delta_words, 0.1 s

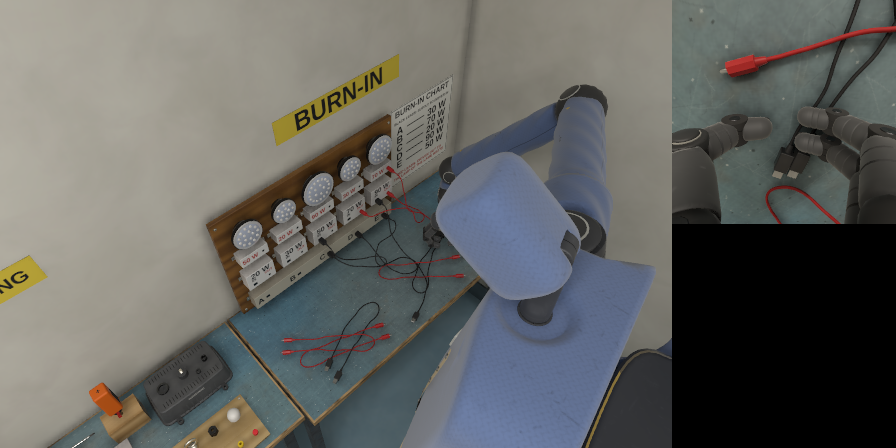R 287 1417 1181, 1 100 0, -99 1 14, 24, tips 0 -24 159, 15 23 160, -15 23 160. Base. Camera 1424, -6 73 68, 100 8 0

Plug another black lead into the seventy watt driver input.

R right 4 up 8 near 1 tipaway 0 open 1i500500500m500500500 B500500500
